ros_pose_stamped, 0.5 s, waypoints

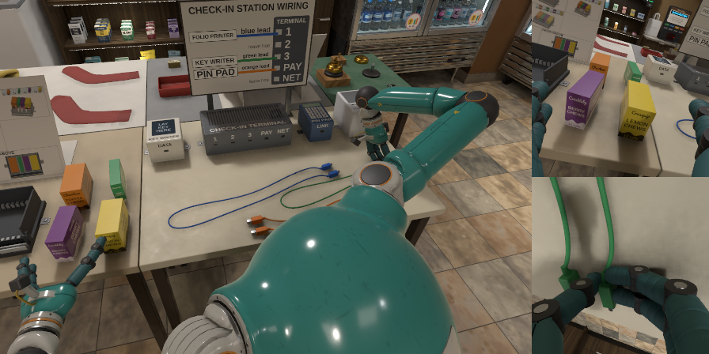R 236 -568 10, -42 -11 -90, 85 -39 -34, 4, tips 0 -25 149, 12 -5 138, -12 -1 140. L 433 331 138, 87 -48 -11, -45 -87 21, 126, tips 0 75 145, 12 -74 147, -12 -74 147. Base. Camera -123 312 721, 53 -51 -67, -68 -74 3
right_pose: {position: {x: 0.2356, y: -0.5682, z: 0.0096}, orientation: {x: -0.808, y: -0.547, z: 0.208, w: 0.073}}
right_gripper: {position: 0.0045}
right_thumb: {thumb_x: 0.0000, thumb_y: -0.0246, thumb_z: 0.1493}
right_index: {index_x: 0.0115, index_y: -0.0052, index_z: 0.1375}
right_middle: {middle_x: -0.0115, middle_y: -0.0009, middle_z: 0.1398}
left_pose: {position: {x: 0.4331, y: 0.3309, z: 0.1385}, orientation: {x: 0.737, y: -0.109, z: 0.625, w: 0.235}}
left_gripper: {position: 0.1261}
left_thumb: {thumb_x: 0.0000, thumb_y: 0.0752, thumb_z: 0.1454}
left_index: {index_x: 0.0115, index_y: -0.0741, index_z: 0.1465}
left_middle: {middle_x: -0.0115, middle_y: -0.0741, middle_z: 0.1465}
base: {forward: 0.0000, left: 0.0000, turn_left: 0.000}

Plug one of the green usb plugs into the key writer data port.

right_pose: {position: {x: 0.2363, y: -0.5690, z: 0.0352}, orientation: {x: -0.809, y: -0.547, z: 0.206, w: 0.070}}
right_gripper: {position: 0.0000}
right_thumb: {thumb_x: 0.0000, thumb_y: -0.0086, thumb_z: 0.1451}
right_index: {index_x: 0.0115, index_y: -0.0144, index_z: 0.1306}
right_middle: {middle_x: -0.0115, middle_y: -0.0136, middle_z: 0.1323}
left_pose: {position: {x: 0.4333, y: 0.3305, z: 0.1386}, orientation: {x: 0.737, y: -0.109, z: 0.625, w: 0.234}}
base: {forward: -0.0003, left: -0.0001, turn_left: 0.000}
